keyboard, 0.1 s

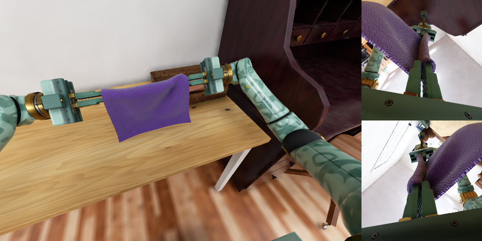R 11 209 373, -95 1 -31, 21 76 -61, 3. L -214 211 296, 95 1 30, -19 -76 62, 5. Base. Head -14 46. Camera 1239, 0 72 70, 100 0 0

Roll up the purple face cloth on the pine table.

R> f1 k4 l1 x3 L> f1 k4 l1 z2
